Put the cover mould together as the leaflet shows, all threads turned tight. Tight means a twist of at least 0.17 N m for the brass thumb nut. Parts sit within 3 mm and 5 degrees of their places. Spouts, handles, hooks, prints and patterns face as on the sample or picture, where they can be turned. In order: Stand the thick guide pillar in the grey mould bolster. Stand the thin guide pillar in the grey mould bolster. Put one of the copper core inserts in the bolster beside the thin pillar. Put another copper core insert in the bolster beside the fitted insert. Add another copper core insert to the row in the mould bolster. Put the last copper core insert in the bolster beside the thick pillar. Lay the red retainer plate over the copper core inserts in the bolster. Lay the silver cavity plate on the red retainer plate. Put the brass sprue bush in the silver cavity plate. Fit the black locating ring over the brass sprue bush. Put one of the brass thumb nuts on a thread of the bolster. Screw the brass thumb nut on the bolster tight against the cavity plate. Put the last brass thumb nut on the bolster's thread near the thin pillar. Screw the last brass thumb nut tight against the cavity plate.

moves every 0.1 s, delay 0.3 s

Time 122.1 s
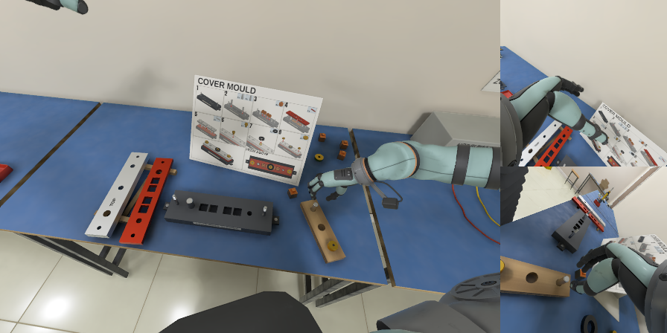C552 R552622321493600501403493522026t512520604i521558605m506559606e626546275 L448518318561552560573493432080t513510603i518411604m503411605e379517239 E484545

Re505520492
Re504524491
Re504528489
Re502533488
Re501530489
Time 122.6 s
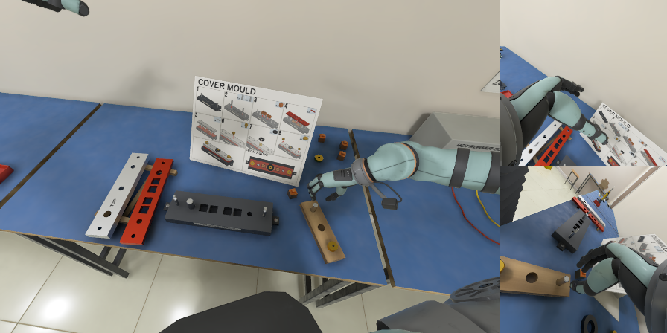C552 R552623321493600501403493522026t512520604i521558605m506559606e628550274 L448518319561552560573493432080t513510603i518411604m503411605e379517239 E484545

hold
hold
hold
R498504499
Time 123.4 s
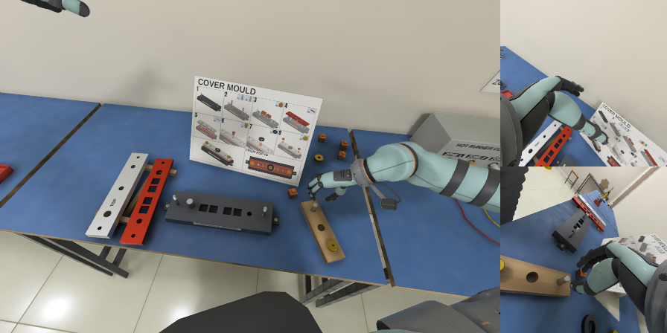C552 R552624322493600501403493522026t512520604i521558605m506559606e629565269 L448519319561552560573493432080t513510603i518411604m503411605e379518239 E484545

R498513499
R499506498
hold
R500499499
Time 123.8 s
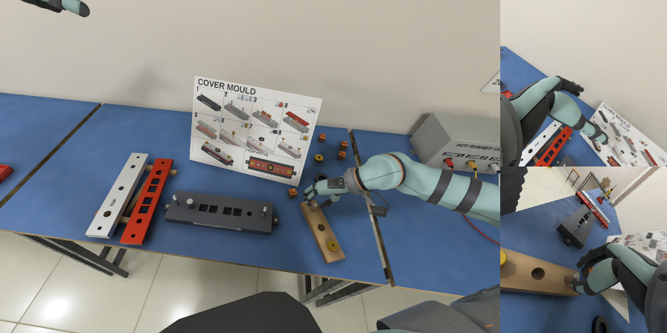C552 R551632321494600501403494522026t512520604i521558605m506559606e627570269 L448519319561552560573493432080t513510603i518411604m503411605e379518239 E484545

Rt500502501i499497500m500497500
Rt500504501i499495500m500494500
Rt500504500i500495500
Rt500506500i500495500m500494500
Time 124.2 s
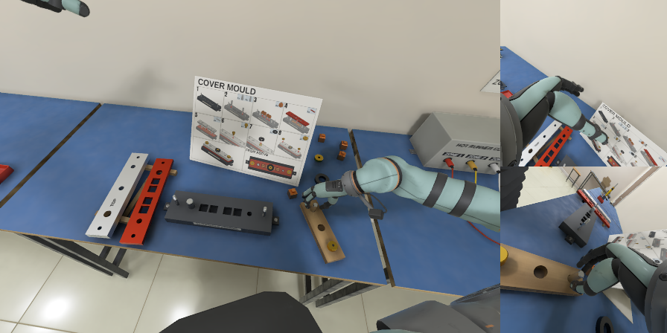C552 R551635321494600501403494522026t512520604i520558605m506559606e627572269 L448519319561552560573493432080t513510603i518411604m503411605e379518240 E484545

Rt500506500i500495500m500494500
Ri500495500m500494500
Rt500505500i500494500m500494500
Rt500501500i500494500m500499500
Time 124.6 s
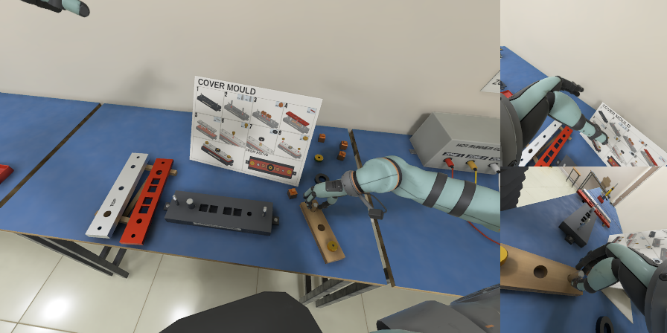C552 R551635321494600501403494522014t512525605i520552605m506552606e627572269 L448519319561552560573493432080t513510603i518411604m503411605e379518239 E484545

Rt500503499i500499499m500498499
Rt501510497i499497498m499496497
Rt502515495i499496498m499493497
Rt501513496m499494497
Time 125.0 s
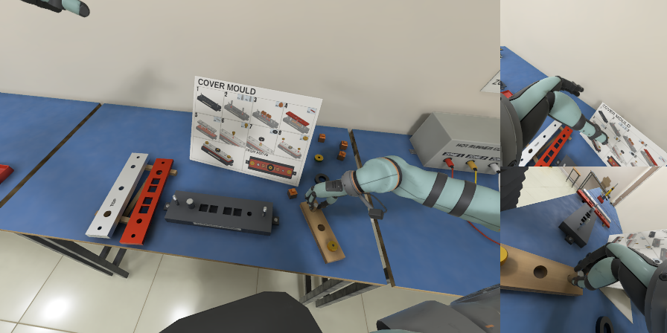C552 R551634321494600501403494522008t512527605i520547606m506548606e627572269 L448519319561552560573493432080t513510603i518411604m503411605e379518240 E484545

R499497499
R499493499i498494498
R500488499
R500483499
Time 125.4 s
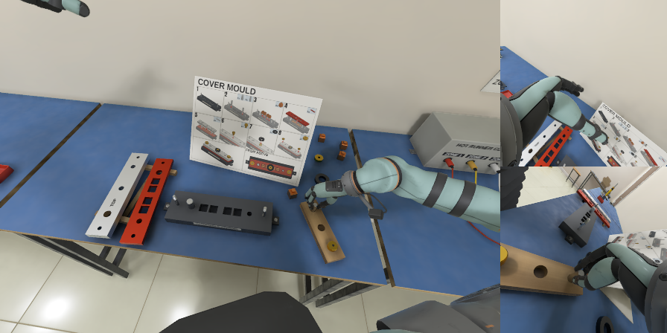C552 R551635321494600501403494522006t513529605i521548606m505547606e627572269 L448519319561552560573493432080t513510603i518411604m503411605e379518239 E484545

R500481499
R500482499
R499485498t501512496
R499490499t501514495i499493497m500493497
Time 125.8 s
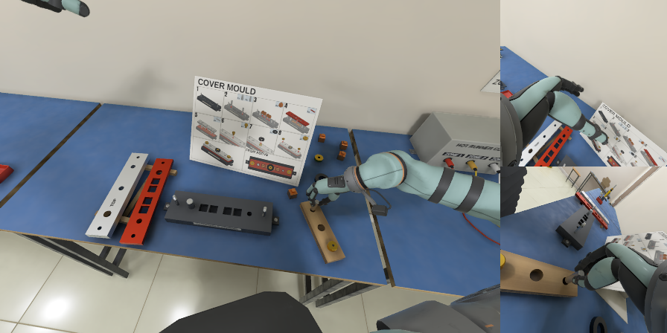C552 R551629321494600501403494522006t513529605i520548606m505547605e627569269 L448519319561552560573493432080t513510603i518411604m503411605e379518239 E484545

Rt501515495i499492497
hold
hold
Rm500492496
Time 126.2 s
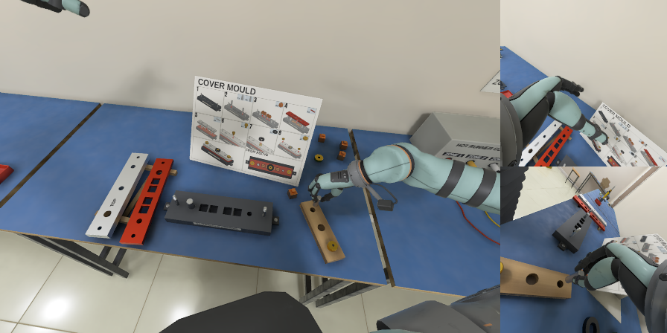C552 R551624321494600501403494522005t513529605i520548605m505547605e628565269 L448519319561552560573493432080t513510603i518411604m503411605e379518239 E484545

hold
R499498498
hold
hold
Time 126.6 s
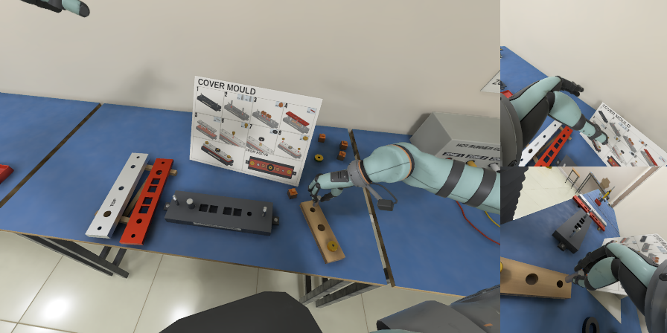C552 R551624321494600501403494522005t513530605i521547605m505547606e628565269 L448519319561552560573493432080t513510603i518411604m503411605e379518239 E484545

hold
R499493499
R497486499500499500500
R491478498501496500500
R483474497501493500500
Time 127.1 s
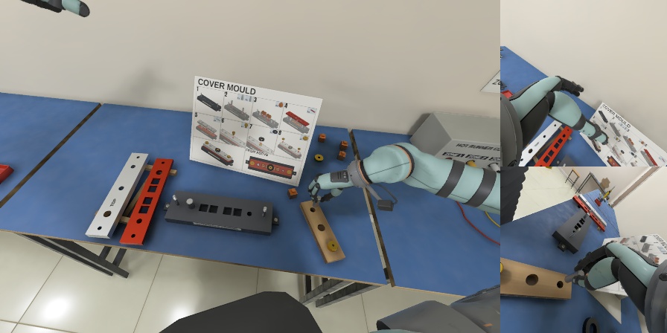C552 R551624321494600501403494522005t513529605i521547605m506547605e628565269 L448519319561552560573493432080t513510603i518411604m503411605e379518239 E484545

R472477496500489500500
R463482496500485501500
R460487495501483501500
R460493495501483501500
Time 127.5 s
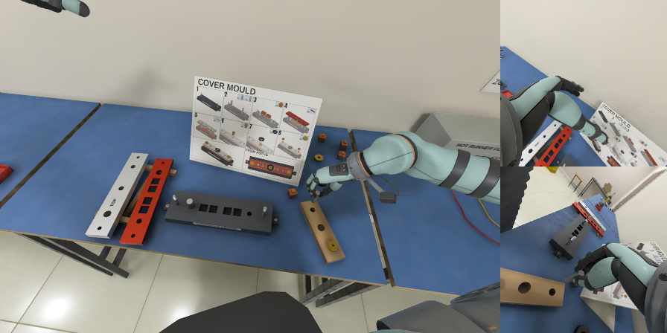C552 R548618321494600502402494518005t513529605i521547605m506547605e627562272 L448519319561552560573493432080t513510603i518411604m503411605e379518240 E484545

R460497495501483501500
R460500495501483501500
R461505494501483501500
R463510495501485501500
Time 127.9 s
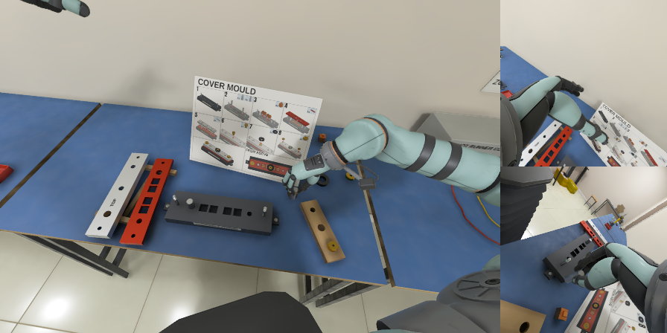C552 R530611319493600501401493492005t513529605i521547605m506547605e618569286 L448519319560552560573493432080t513510603i518411604m503411605e379517239 E484545

R468515496500487501500
R475519497500490500500
R484522497501493500500
R491523497501496501500
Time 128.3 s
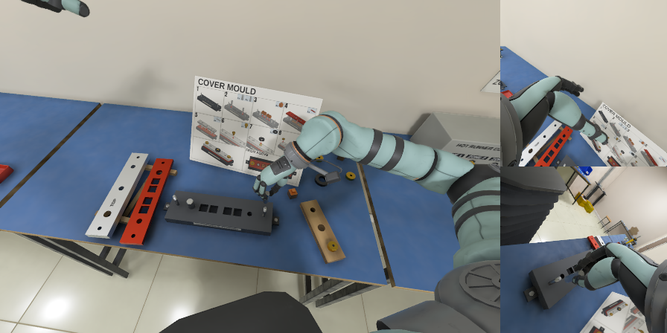C552 R514613317492600500405492469005t513529605i521547605m506547605e603577300 L448519318560552560573493432080t513510603i518411604m503411605e379517239 E484545

R496519498
R499513499500499500500
R500506499
R500501499501500500500
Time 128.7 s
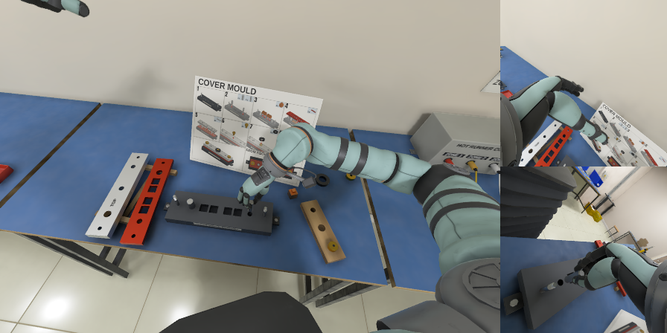C552 R504624316492600499411492455005t513529605i521547605m506547605e595583303 L448519318561552560573493432080t513510603i518411604m503411605e379517239 E484545

hold
hold
R501498500
R502497500
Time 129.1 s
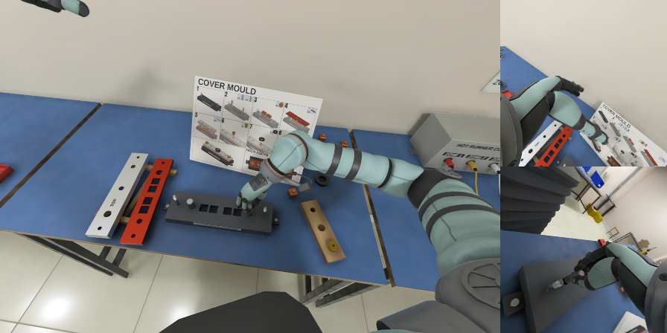C552 R503629316492600499411492454005t513529605i521547605m506547605e594585302 L448519318561552560573493432080t513510603i518411604m503411605e379517239 E484545

R502498500501500500500
hold
R500498499
hold
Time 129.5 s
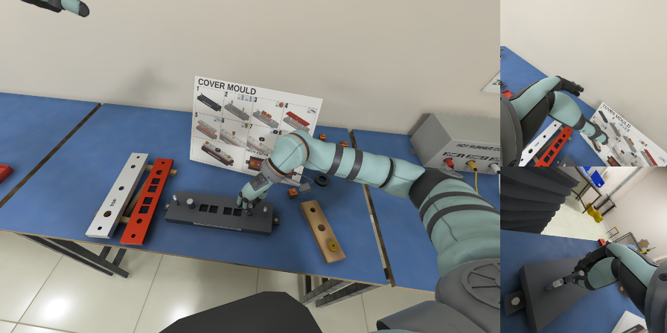C552 R504628316492600500411493454005t513529605i521547605m506547605e594585302 L448519318561552560573493432080t513510603i518411604m503411605e379517239 E484545

hold
R500500499500500499500
R500501499
R500501499
R500502499
R500503498
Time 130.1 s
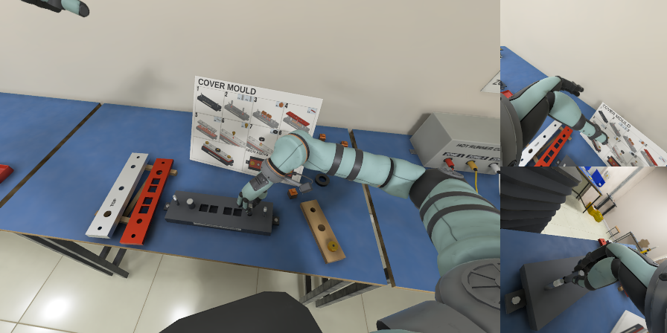C552 R504629316492600500411493454005t513529605i521547605m506547605e594585302 L448519318561552560573493432080t513510603i518411604m503411605e379517239 E484545

R500503498
R500502499
hold
hold
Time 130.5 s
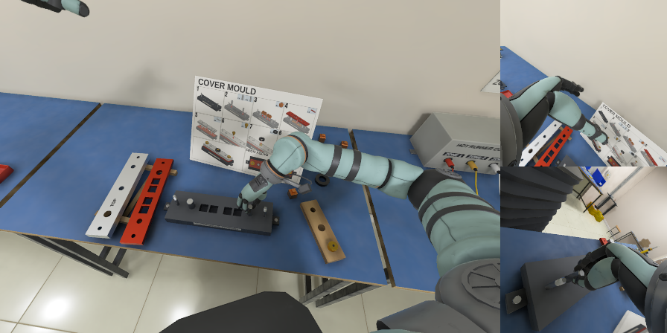C552 R504630316493600500411494454005t513529605i521547605m506547605e594586302 L448519318561552560573493432080t513510603i518411604m503411605e379517239 E484545

R501504500t502520492i497490496m499491496
R502506500t502521491m499490495
R502507499t502522491i497489495
R502508499t502521491
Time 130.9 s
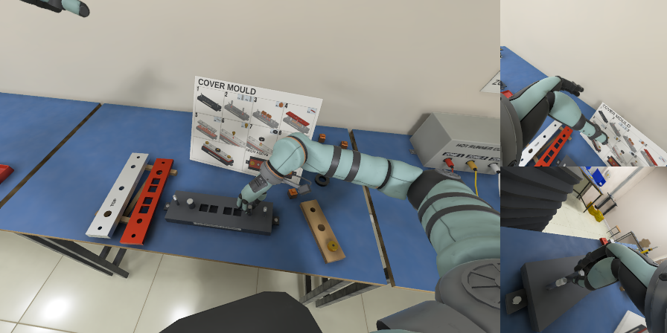C552 R504630316493600500411494454005t513529605i521547605m506547605e594586302 L448519319561552560573493432080t513510603i518411604m503411605e379518239 E484545

R502509500
R502510500
hold
R502505499
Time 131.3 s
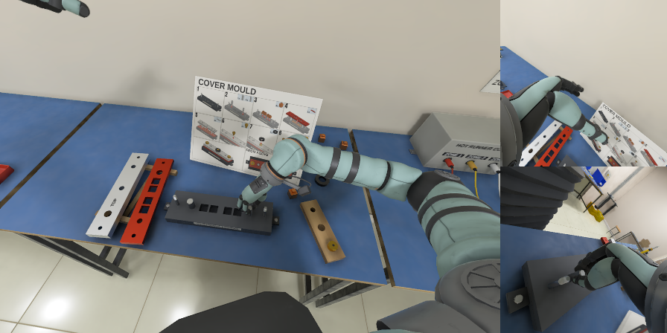C552 R504632316492600500411493454004t512530604i520547605m506547605e594587302 L448519319561552560573493432080t513510603i518411604m503411605e379518240 E484545

hold
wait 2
R503505498
hold
hold
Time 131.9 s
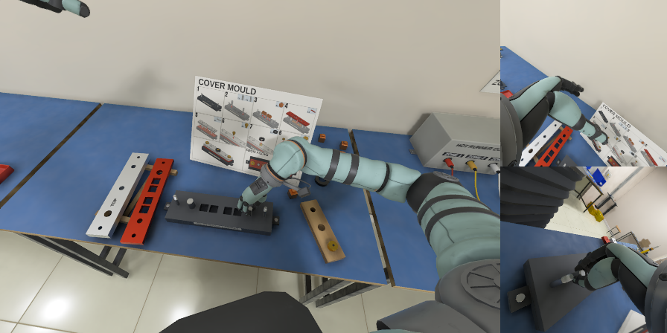C552 R504634317492600500411493454004t512530604i520547605m506548605e594587302 L448519319561552560573493432080t513510603i518411604m503411605e379518240 E484545

R501501499
R500499499t502516494i498492497m499491496
R500499499t501505498i499497499m500497499
Rt500499500i500501500m500501500
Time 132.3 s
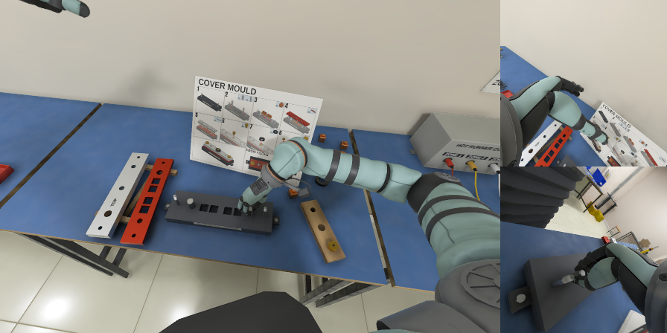C552 R504634316492600500411493454004t512530604i520547605m506548605e594587302 L448519319561552560573493432080t513510603i518411604m503411605e379518240 E484545

Rt500499500i500501500
Rt500499500i500502500m500502500
Rt500498500i500502500m500503500
Rt500495500i500506500m500507500
Rt500494500i500507500m500508500
Rt501497500i500505500m500505500
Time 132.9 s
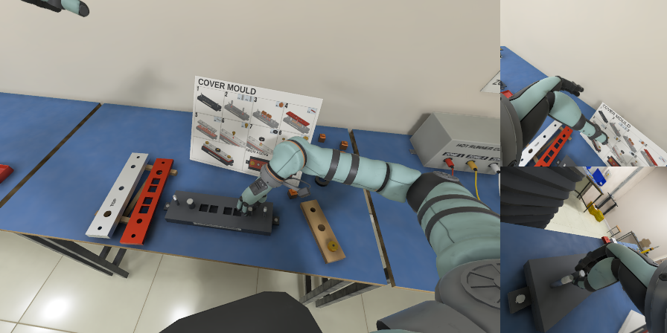C552 R504633316493600500411494454009t512528604i520550605m506550606e594587302 L448519318561552560573493432080t513510603i518411604m503411605e379517239 E484545

Ri500502500m500501500
R500497499
R500492500
R500484500
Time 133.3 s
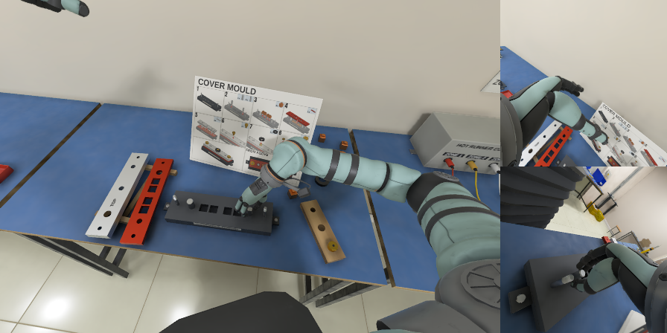C552 R504634316493600500411494454021t512523604i520556605m506557606e594587301 L448519318561552560573493432080t513510603i518411604m503411605e379517239 E484545

R500473499
R504465499499501499500t500497500i500502500m500503500
R519470504499502497500t500492500i500507500m500508500
R535481509499504495500i500507500
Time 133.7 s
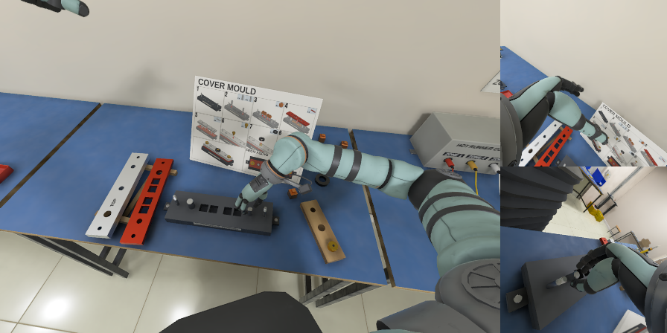C552 R504629316493600500411494455020t513523604i520556605m506556605e594585302 L448519318561552560573493432080t513510603i518411604m503411605e379517239 E484545

R545491512498505493500
R549498512497505492500
R550500510497505493500
R550500507497506494500
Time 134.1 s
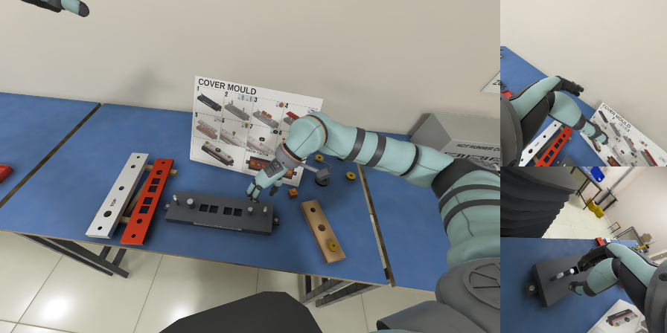C552 R515618319498600499409498459033t513517604i520562605m506563606e601577302 L448519318561552560573493432080t513510603i518411604m503411605e379517239 E484545

R551500504496506495500
R551500502496506496500
R551501499497507497500
R552502497497507499500
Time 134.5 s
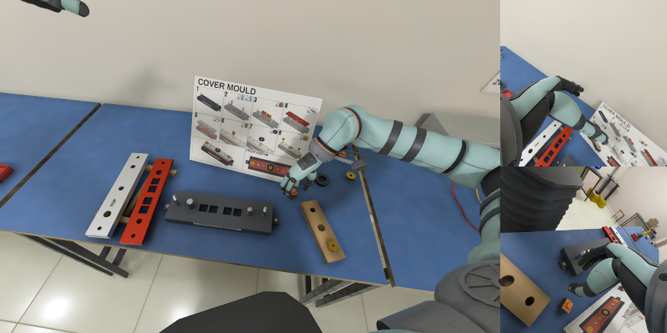C552 R538618323508600494406505467036t513515604i520563605m506564606e612568295 L448519318561552560573493432080t513510603i518411604m503411605e379517239 E484545

R551505496499509503500
R548507496501511506500
R540508497503512507500
R531509500506513508500
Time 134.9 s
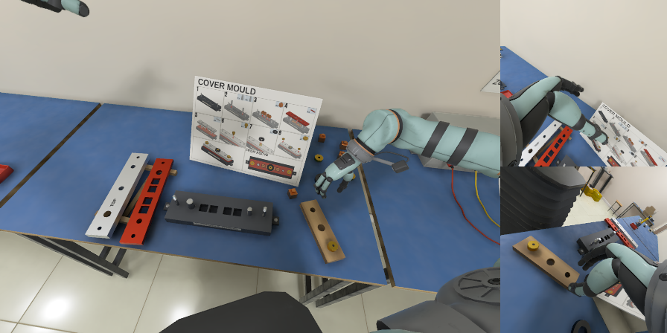C552 R561619323508599488403505477036t513515604i520563605m506564606e622557284 L448519318561552560573493432080t513510603i518411604m503411605e379518239 E484545

R524508504508514508500
R518505507509514507500e505496485
R514502509510514506500e505500485
R513500511510515505500
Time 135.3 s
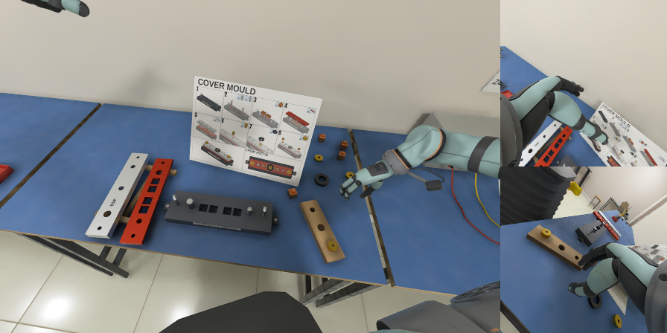C552 R577624324494600495400494497036t513515604i520563605m506564606e628548272 L448519319561552560573493432080t513510603i518411604m503411605e379518239 E484545

R513499512510515504500
R513498513510516503500
R513498514509516503500
R513499514509516502500
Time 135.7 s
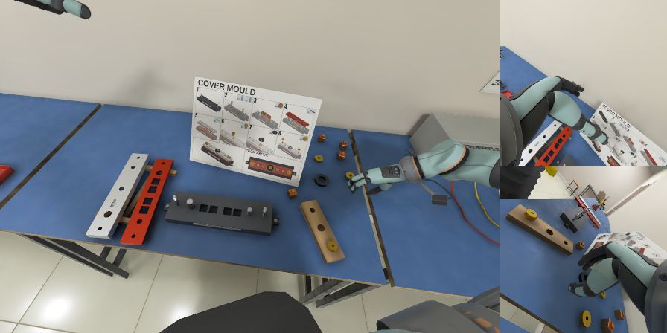C552 R584626330485598511403483517036t513515604i520563605m506564606e630547266 L448519319561552560573493432080t513510603i518411604m503411605e379518240 E484545

R513499515508517501500
R514498515508517501500
R514498515507517501500
R514499515506517501500
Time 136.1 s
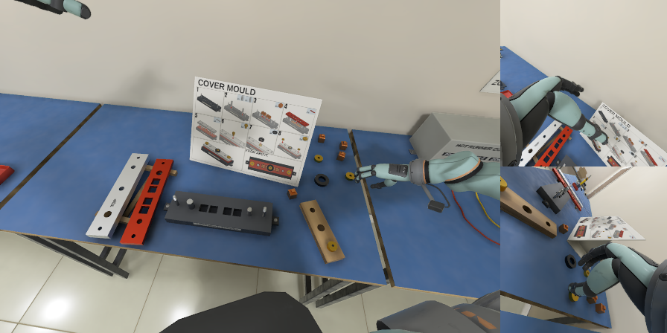C552 R590626337487595528411476538036t513515604i520563605m506564606e632550259 L448519319561552560573493432080t513510603i518411604m503411605e379518240 E484545

R514499515506518500500
R515498515505518500500
R514498514504518501500
R514499514503518501500
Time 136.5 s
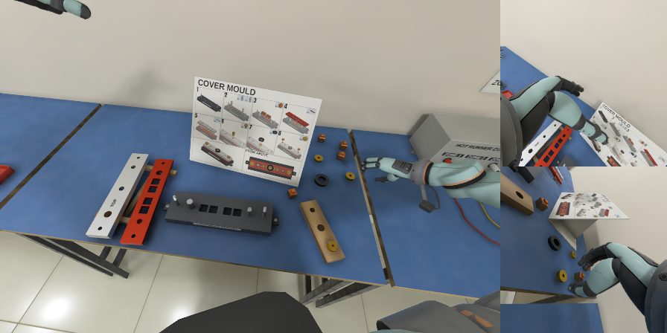C552 R596625344493592539422470555036t513515604i520563605m506564606e633555255 L448519319561552560573493432080t513510603i518411604m503411605e379518240 E484545

R513498514502518500500
R511498514502519501500
R508498515501519502500
R507497515499518502500
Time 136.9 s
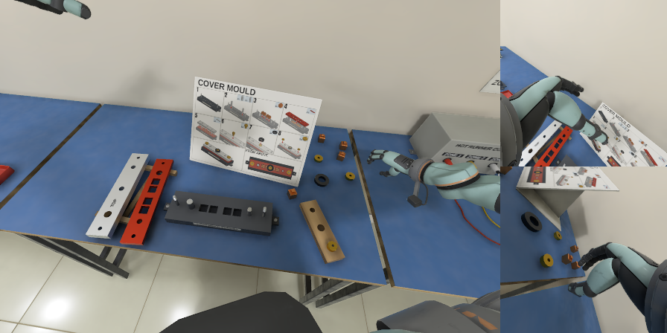C552 R603625352503589545441466573036t513515604i520563605m506564606e633557256 L448519319561552560573493432080t513510603i518411604m503411605e379518240 E484545

R505497515498518503500
R501498516497518504500
R496497518496517504500
R492497520494516505500
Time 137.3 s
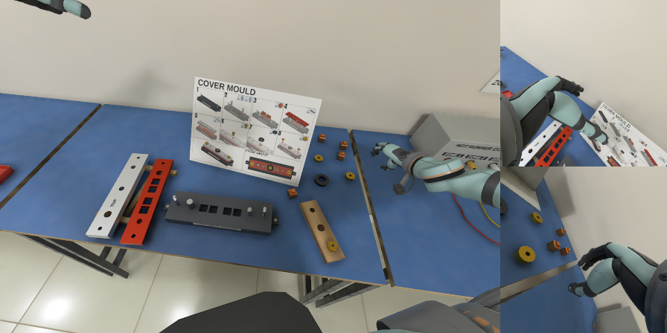C552 R608625359513589543465464586036t513515604i520563605m506564606e631554262 L448519319561552560573493432080t513510603i518411604m503411605e379518240 E484545

R486497523493515507500
R480496528492514508500
R476493533490512509500
R475491537489511510500
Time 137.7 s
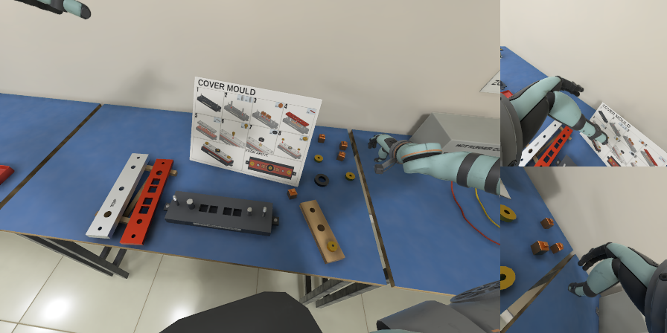C552 R606626369517594530495470595036t513515604i520563605m506564606e628555272 L448519319560552560573493432080t513510603i518411604m503411605e379518240 E484545

R481495538489509510500
R489501535490508509500
R495506522494505505500
R499509509498502502500
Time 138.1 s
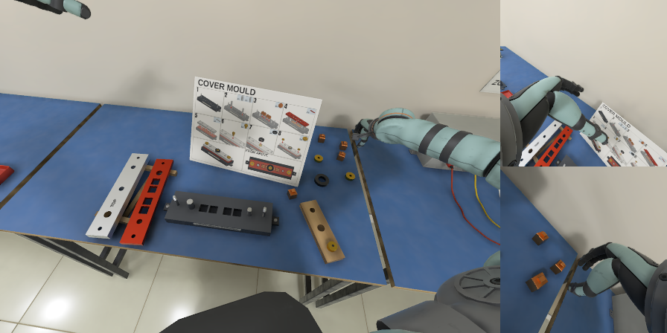C552 R596624384507599512516487598036t513515604i520563605m506564606e619563287 L448519319560552560573493432080t513510603i518411604m503411605e379518239 E484545

R501505501
hold
hold
hold
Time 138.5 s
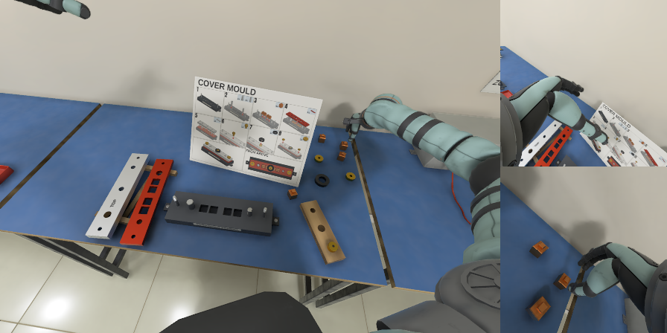C552 R594628392501600503522497597036t513515604i520563605m506564606e610569297 L448519318561552560573493432080t513510603i518411604m503411605e379518239 E484545

R499504500
R499511501
R499517500
R499519499
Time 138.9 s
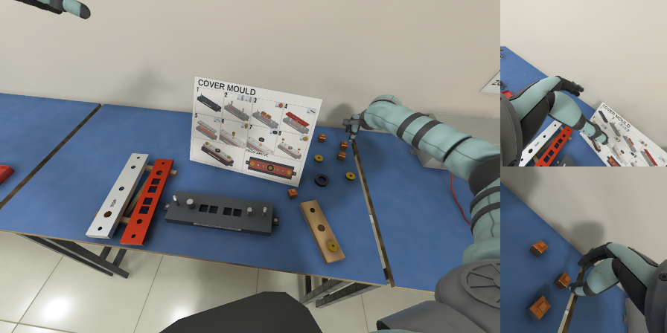C552 R594628392501600504522496597036t513515604i520563605m506564606e609569297 L448519319561552560573493432080t513510603i518411604m503411605e379518239 E484545

R499517499
R500512499
R500506499
hold
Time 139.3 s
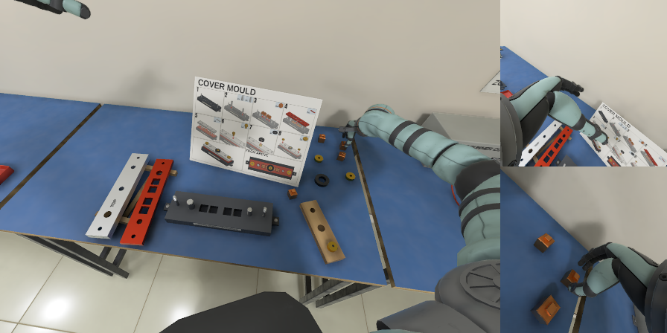C552 R594637392501600503522496597036t513515604i520563605m506564606e607573298 L448519319561552560573493432080t513510603i518411604m503411605e379518239 E484545

hold
Rt500503500i500497500m499497500
Rt500505500i500495500m499494500
Rt500505500
Rt500505500i500495500m500494500
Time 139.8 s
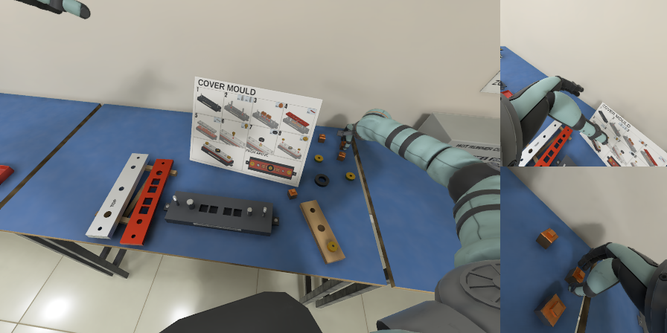C552 R594640392501600504522496597036t513515604i520563605m506564606e606576298 L448519319561552560573493432080t513510603i518411604m503411605e379518239 E484545

Rt500504500i500495500m500494500
Rt500504500i500495500m500494500
Rt500499500i500495500m500494500
Rt499500500i500499500m500498499
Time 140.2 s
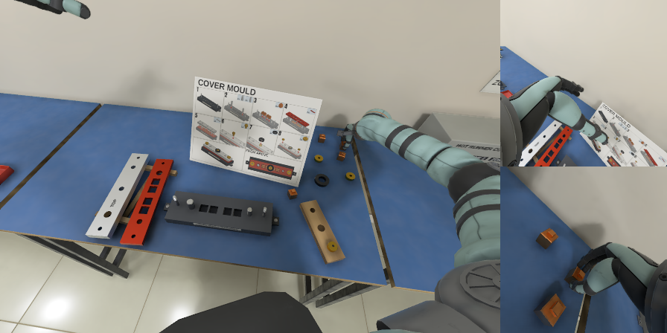C552 R594640392501600504522496597025t513520604i520558605m505558606e606575298 L448519319561552560573493432080t513510603i518411604m503411605e379518239 E484545

Rt500508498i499497499m500496498
Rt501517496i499495498m500494497
Rt502521493i499492497m500492496
R499493499t502519494m500491496
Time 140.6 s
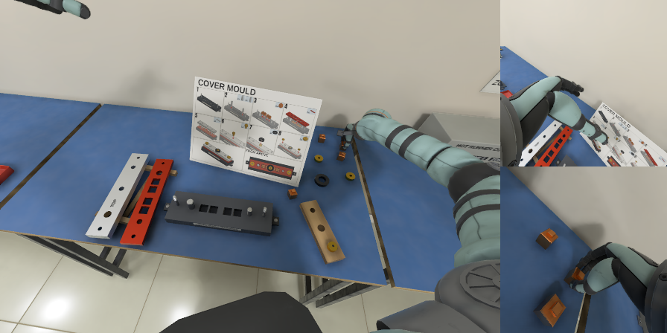C552 R594639392501600504522496597021t513520605i520554606m505553606e606575298 L448519319561552560573493432080t513510603i518411604m503411605e379518239 E484545

R499487499t502519494i499491498m499490496
R499482499i499491497
R500480498
R499480498
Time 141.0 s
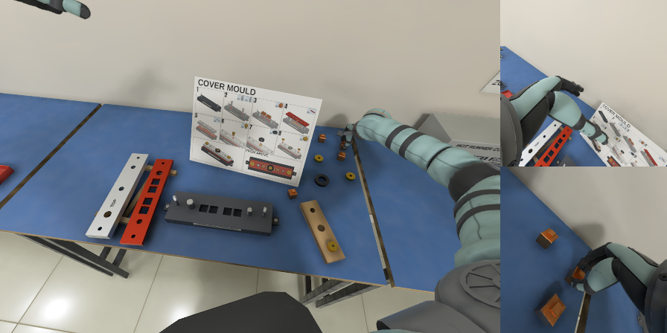C552 R594639392501600504522496597018t513523604i520554605m506554605e606575298 L448519319561552560573493432080t513510603i518411604m503411605e379518239 E484545

R499483499
R499489499
hold
hold
